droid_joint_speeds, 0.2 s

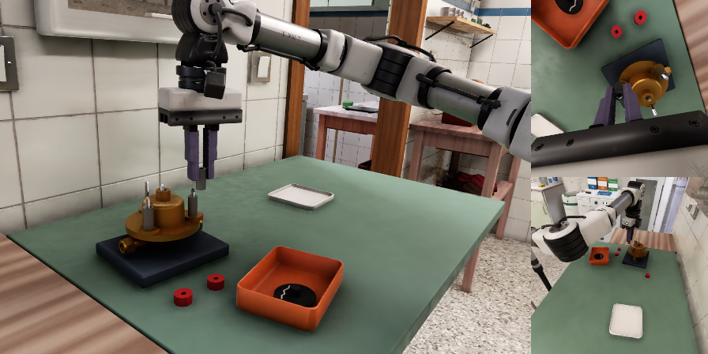R joints 28 101 -79 94 -78 100 -89, 731 180 1008, -1 0 -100, 39 92 0, 14. Torso joints 609. Base. Camera 322 626 1183, 53 -80 -29, -83 -56 5

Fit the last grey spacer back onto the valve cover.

[-0.39, 0.20, -0.23, -0.94, 0.03, -0.04, -0.94, 1.00, -0.002, 0.000, 0.000, 0.00]
